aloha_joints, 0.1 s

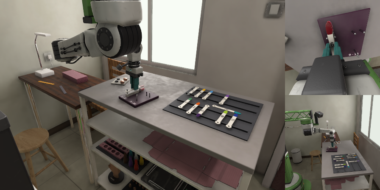R joints -92 77 98 113 -75 -88 -10, 648 217 906, 0 1 -100, -19 -98 -1, 15. Torso joints 438. Base. Camera -81 -412 1321, 71 56 -44, 61 -79 -1
[-1.611, 1.343, 1.703, 1.966, -1.303, -1.541, -0.183, 0.16, 0.438, 0.000, 0.000, 0.000]

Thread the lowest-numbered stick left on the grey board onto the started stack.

[-1.609, 1.345, 1.720, 1.960, -1.299, -1.522, -0.183, 0.11, 0.439, 0.000, 0.000, 0.000]
